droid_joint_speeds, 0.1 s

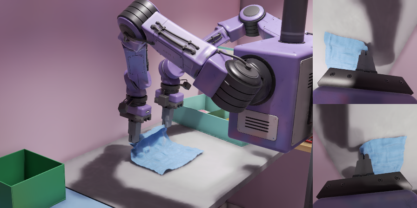R joints 112 20 50 93 -53 -66 -15, 527 -88 89, 7 1 -100, -100 -7 -7, 3. L joints 121 11 36 94 -42 -55 -17, 520 96 84, 6 2 -100, 100 6 6, 2. Torso joints 758. Base. Camera -424 1126 625, 61 -74 -29, -77 -64 2

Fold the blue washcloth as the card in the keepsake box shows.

[0.33, 0.06, -0.22, 0.68, -0.53, 0.36, 0.58, 0.95, 0.37, -0.17, -0.17, 0.60, -0.48, 0.51, 0.44, 1.00, -0.001, 0.000, 0.000, 0.00]
